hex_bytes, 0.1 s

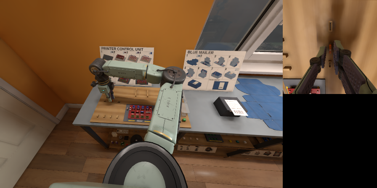R -214 512 421, 0 100 0, 6 0 100, 15. Base. Head 4 48. Camera 568, 0 74 67, 100 0 0

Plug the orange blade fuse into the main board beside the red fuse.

8067FF83A800800800DFF800800800800800
